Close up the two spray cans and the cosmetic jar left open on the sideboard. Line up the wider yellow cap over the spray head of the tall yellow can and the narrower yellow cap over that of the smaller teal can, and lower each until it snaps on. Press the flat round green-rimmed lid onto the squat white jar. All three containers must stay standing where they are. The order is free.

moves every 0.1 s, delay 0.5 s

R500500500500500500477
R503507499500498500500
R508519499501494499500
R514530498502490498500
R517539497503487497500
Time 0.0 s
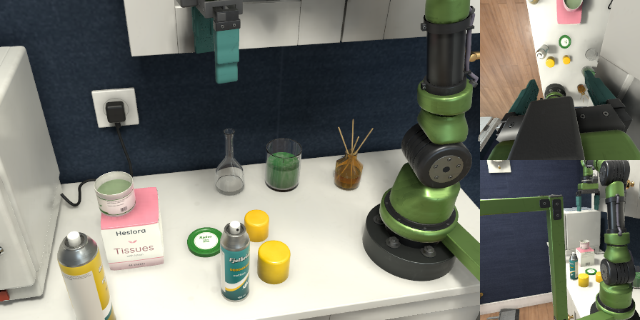C535 R491570407500600500466500594094e566535411

R519544497504486496500
R519546497503486496500
R518546500503485497500
R516547503503485497500
R513547506503485497500
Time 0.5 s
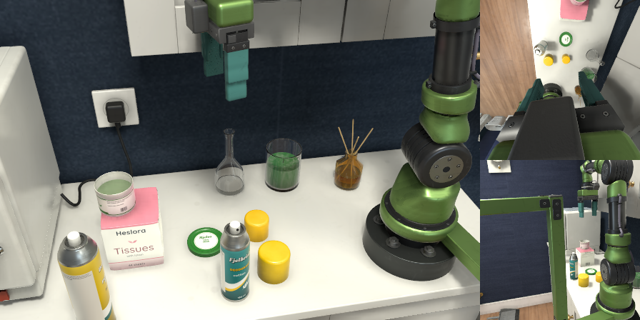C535 R497583406503600503453498588071e572534412

R511547509503486496500
R508547513503486496500
R505546516503485497500
R503546519504485497500
R502546520504485497500
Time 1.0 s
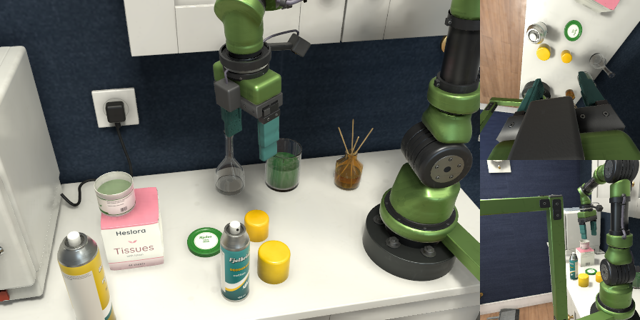C535 R506608407507599511430497572071e577534412

R501544519503486497500
R501541517503487498500
R500534513502490498500
R500525507501493499500
R500514502
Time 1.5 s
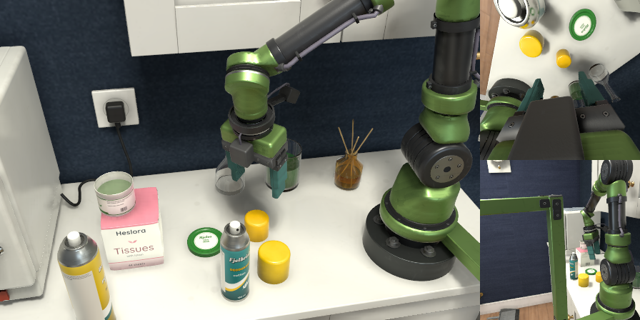C535 R509634416509598519413499549071e568535411

R500505500501499500500
hold
R500500500500500500500
hold
R500507500
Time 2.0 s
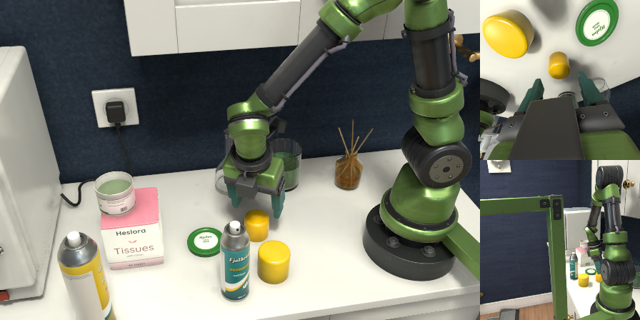C535 R509651421509597524406500535071e556537411

R499519500
R500525500
R500523499
R500516499
hold
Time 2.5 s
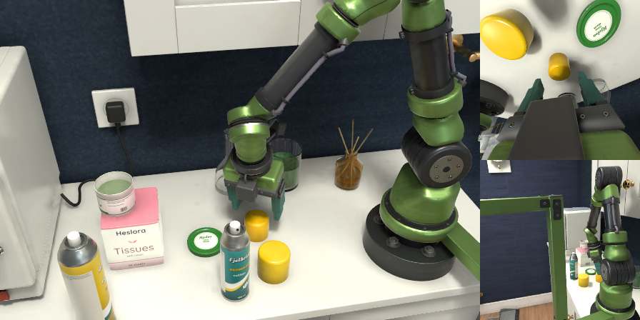C535 R509652421509597524406500535071e555538410

hold
R500499501500500501474
hold
R500500500
hold
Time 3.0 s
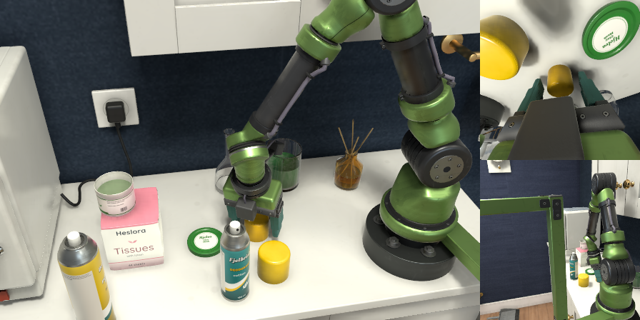C535 R509662421509597524406500535071e547541409

hold
hold
hold
R500491500
R499478499
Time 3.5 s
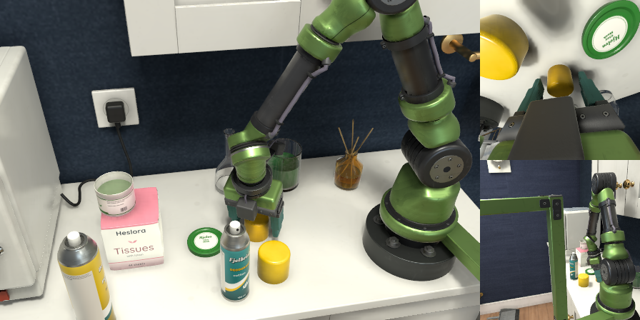C535 R509661421508597524406499535056e547541409

R498464495
R498454491
R497450488
R495449485
R494450481500500499500
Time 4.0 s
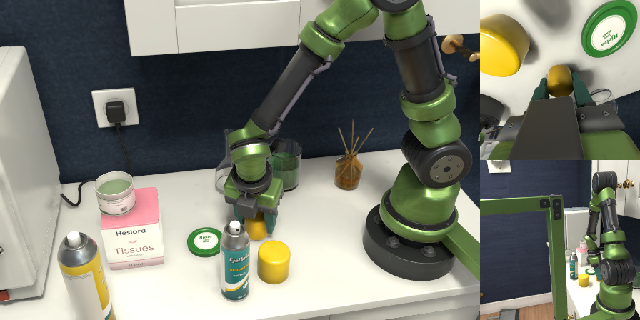C535 R509657421508597524406499535047e551539410

R493453475
R491460468
R489469460
R487480456
R486489454
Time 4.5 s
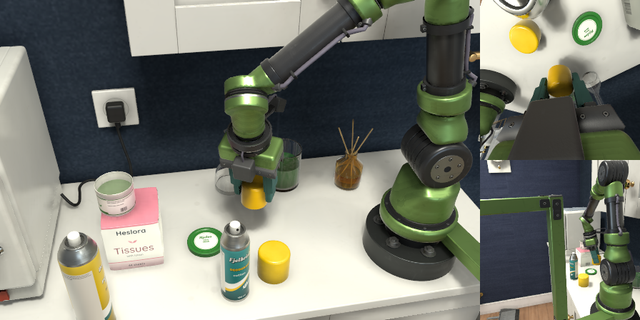C535 R506628412508597524406500535047e568535411

R489499463
R494509477
R497510490
R499505497
hold
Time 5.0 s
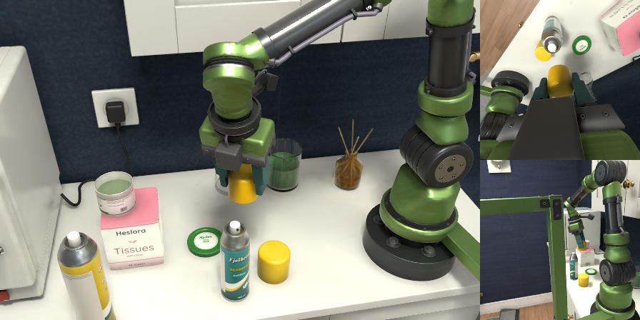C535 R500615390509597525406500535047e564536407

hold
R500502500
R500510500
R500519500
R500522500
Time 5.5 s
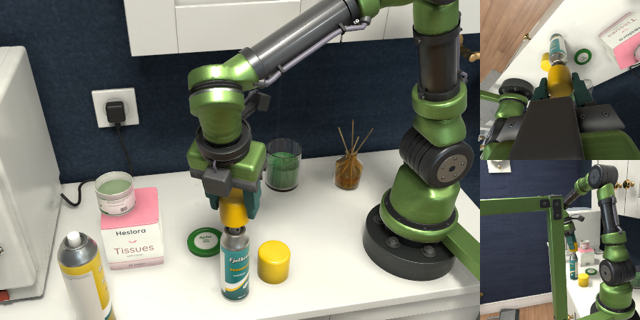C535 R499618386509597524406500535047e560537405

R500520500
R500515500
R500510501500500500518
hold
R500501500
hold
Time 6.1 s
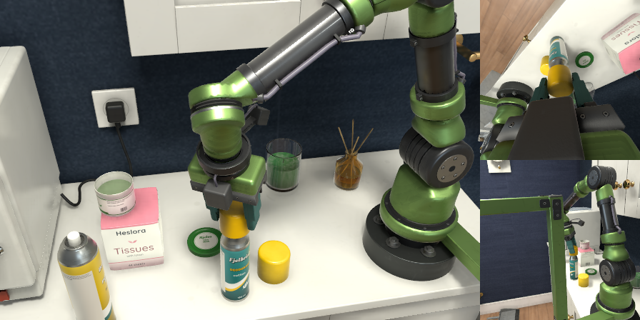C535 R499626386509597524406500535047e557538404

hold
hold
R500486500
R500474501
R501476504
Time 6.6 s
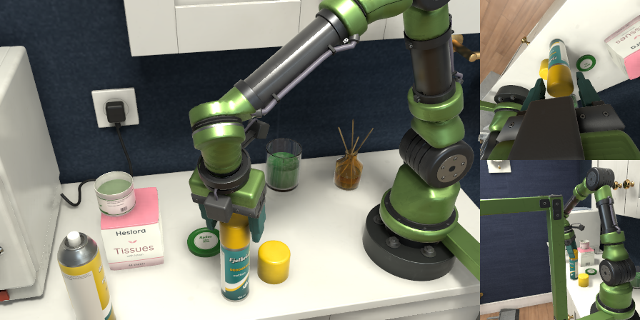C535 R499630386509597524406500535065e555538403

R503485507
R502492505
hold
hold
R500500500500500500460
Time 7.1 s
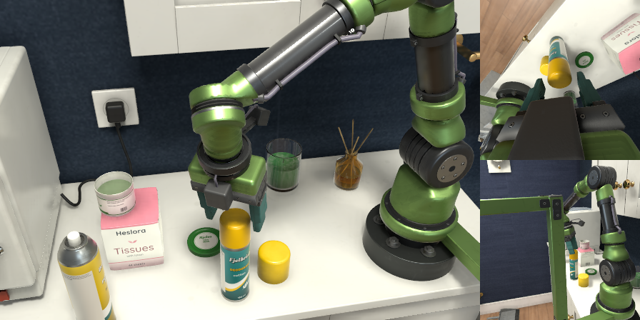C535 R499621387509597524406500535065e559537405

R500500500500500500460
R500500500500500500460
R500500500500500500464
hold
hold
R500501500
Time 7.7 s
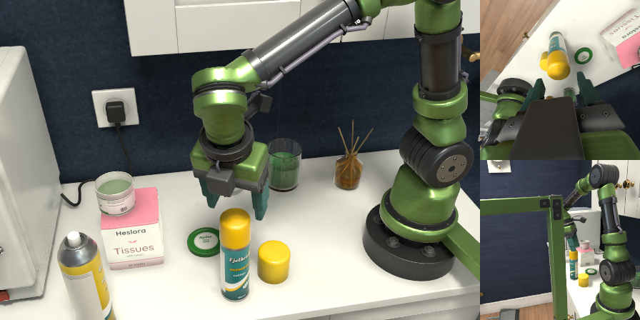C535 R500620388509597524406500535060e560536405

R500505500
R501508500
R501510501
R502511501
R502514501
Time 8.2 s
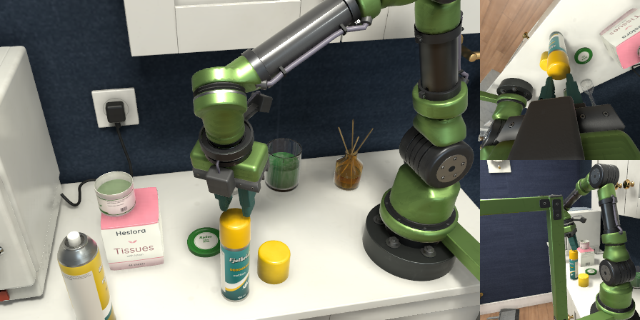C535 R500620388509597524406500535024e560536405

R503516501
R503517501
R502516501
R501509501
R500500501
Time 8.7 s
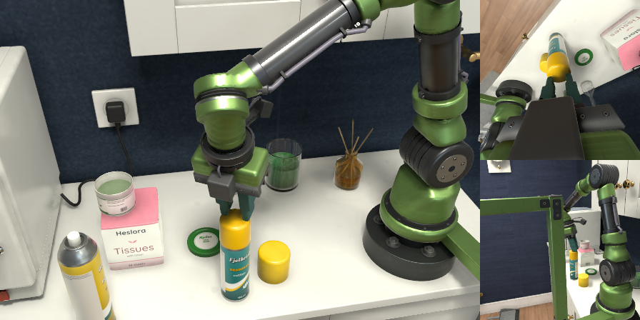C535 R500622388508597524406499535024e560537405

R500491500
R500484500
R500488500
R500495500
hold
R500500500
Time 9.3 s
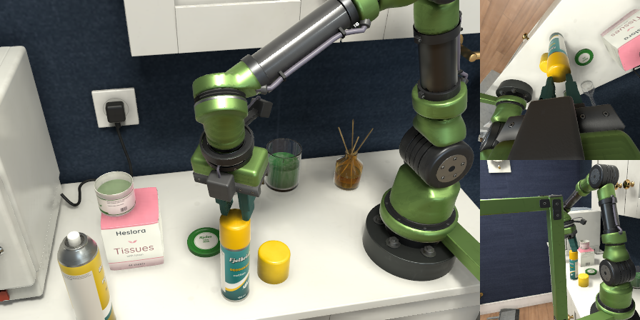C535 R500622388509597524406500535024e560537405

R502500501499500500540
R513496507495500502540
R525493514490500504540
R533503518487500505540
R534518518485500505537
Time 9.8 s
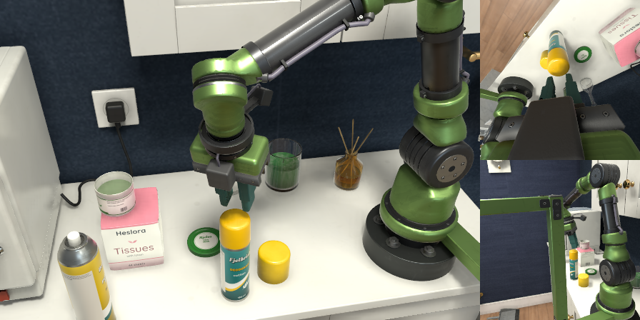C535 R500617388509597524406500535024e561536406

R524536512484500506500
R511548504484500506500
R503552499485500505500
R499549496486500505500
R498538497490500505500
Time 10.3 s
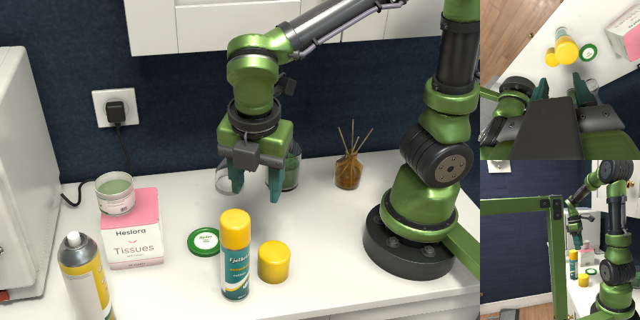C535 R513620396502600506406500534071e581534412

R499525499494500503500
R500513500
R499504500499500501500
hold
hold
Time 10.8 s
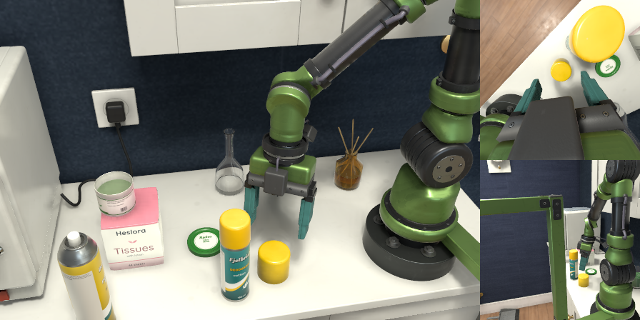C535 R515645396493598480406500534079e575534412

R500512500
R500524499
R501526499
R500520500
R500511500
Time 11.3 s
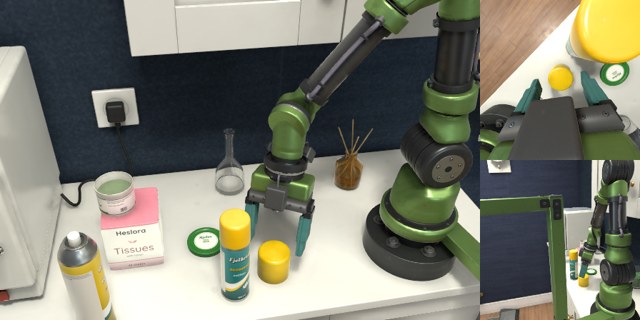C535 R515648396491597477406500534079e572534412

R500504500
hold
R500500500501500499474
hold
R500500500500500500500
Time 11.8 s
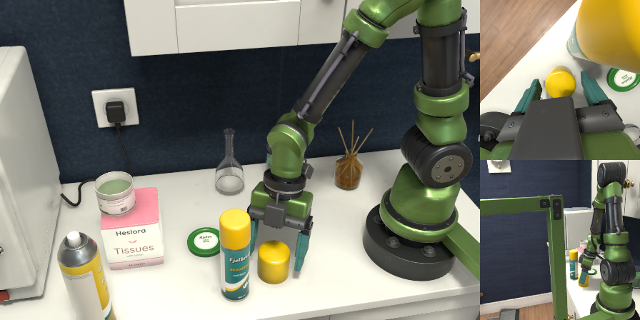C535 R515659396492597477406500534079e560536410

hold
hold
hold
hold
hold
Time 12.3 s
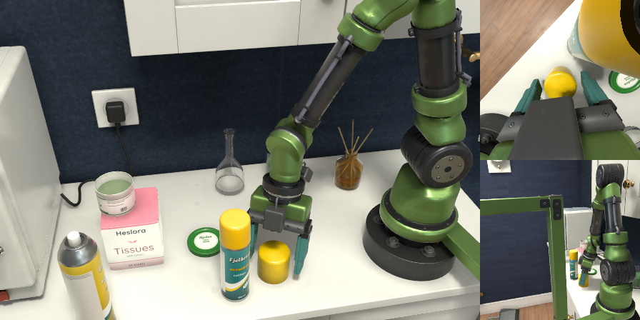C535 R515659395492597478406500534079e560536410

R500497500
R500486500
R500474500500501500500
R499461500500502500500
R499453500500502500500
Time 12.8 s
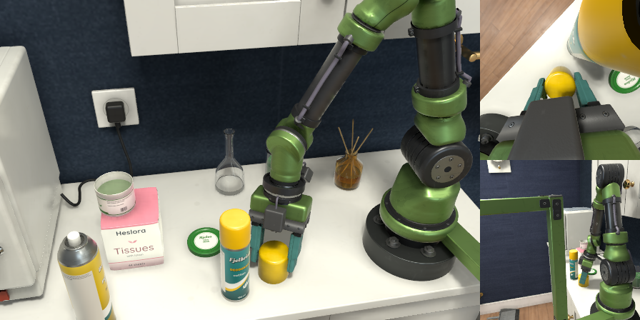C535 R515659395492597477406500534055e560536410

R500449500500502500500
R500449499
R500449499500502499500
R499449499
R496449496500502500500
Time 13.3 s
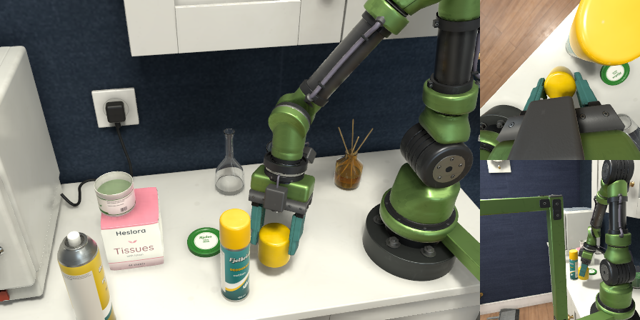C535 R515643396491597478407500536056e577534413

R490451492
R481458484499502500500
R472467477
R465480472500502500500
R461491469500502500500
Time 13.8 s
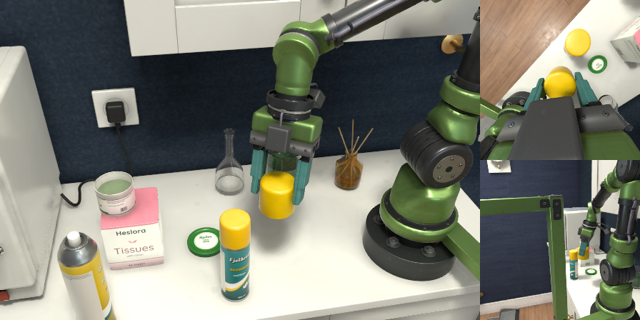C535 R514615395490597478408500540057e594535416

R458498470
R456501472499502500500
R454502476
R452502480500502501500
R450503485500502501500
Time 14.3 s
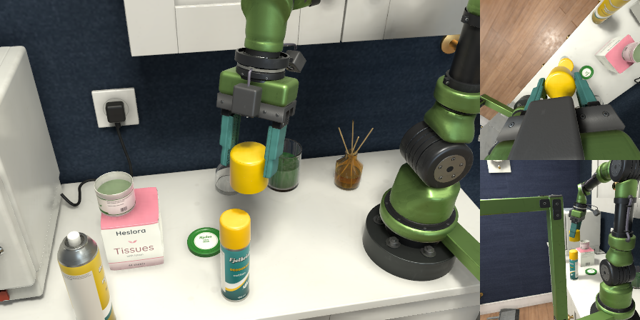C535 R499599383490597479410500543055e580534412

R448503489499502501500
R447503493499502501500
R447503497500502501500
R450505498500502500500
R455508499
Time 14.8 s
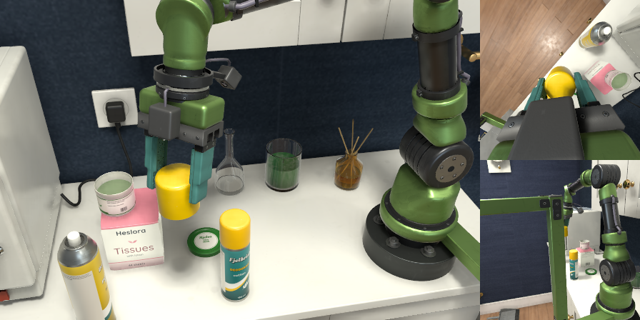C535 R474600370489597479411500546055e555538405

R468512499500501501500
R482513499
R493508500
R498503501
hold
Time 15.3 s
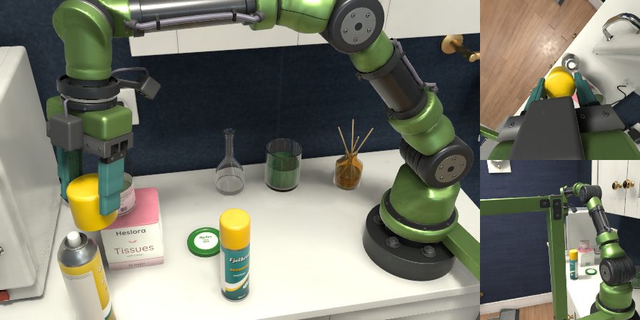C535 R446603368489597479413501549055e529555399

hold
R500510499
R500520500
R500523500
R500520500
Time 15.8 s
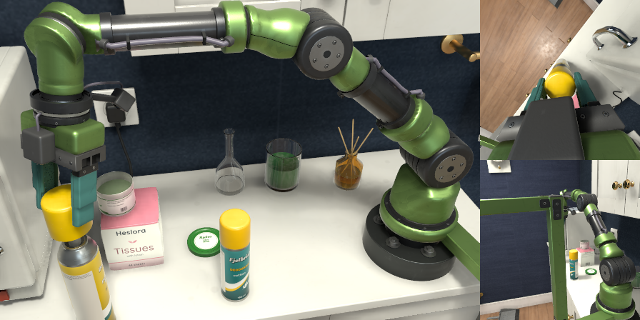C535 R443605368488597479413500550055e525558399

R500515500
R500510501500500500519
R500505500
hold
hold
hold
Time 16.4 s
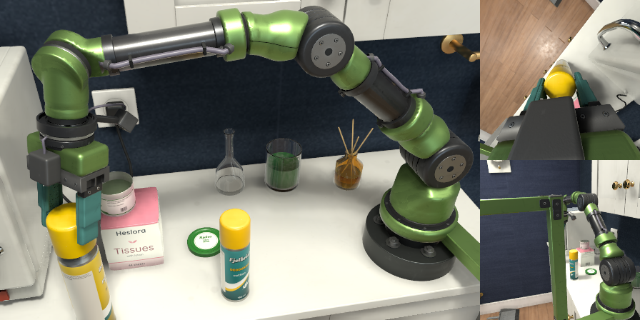C535 R443616367488597479413500550056e525558399

hold
hold
hold
R500486500
R500474500
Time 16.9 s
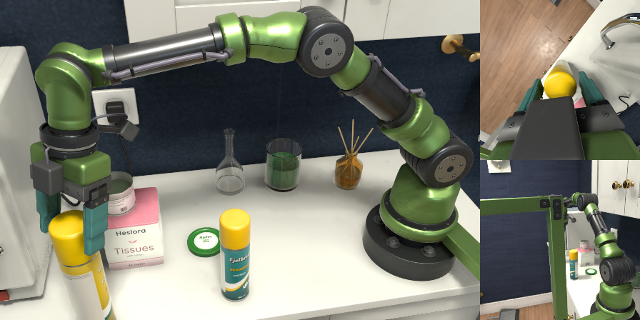C535 R443617367488597479413500550075e525558399

R498476496
R496485493
R497493495
hold
hold
R500500500500500500460
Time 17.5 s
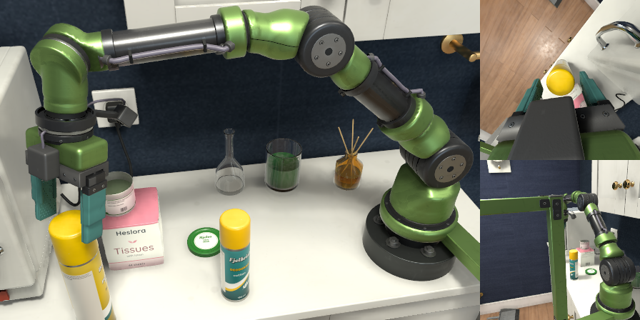C535 R443609367488597479413500550075e525559399

R500500500500500500460
R500500500500500500460
R500500500500500500465
hold
hold
R500501500
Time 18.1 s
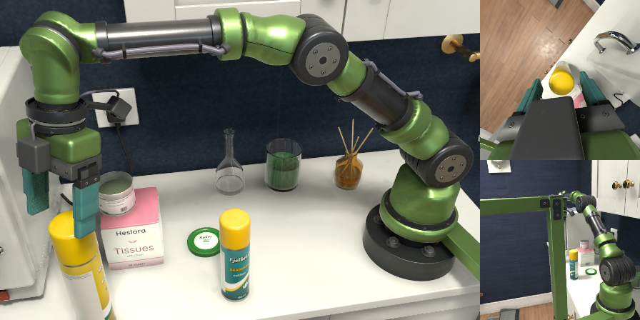C535 R442607366488597479413500550068e524560398

R500504500
R500508500
R500512500
R500514500
R500518500
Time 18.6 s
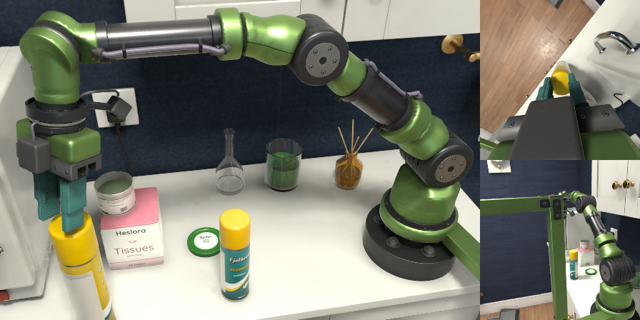C535 R442608366488597479413500550033e524560398

R500522500
R500523500
R500521500
R500511500
R500500500
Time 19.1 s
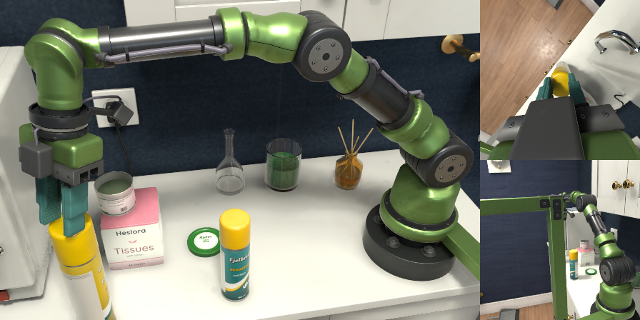C535 R442609366487597479413499550033e525559398

R500491499
R499484499
R500488500
R500495500
hold
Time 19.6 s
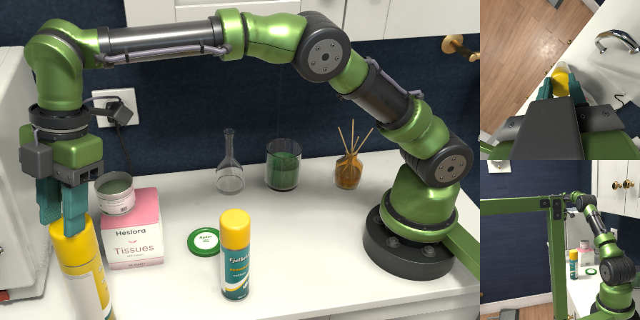C535 R442609366488597479413500550033e524560398

hold
R503487505501502499540
R508473510502503498540
R515465516503503498540
R521465523503504497540
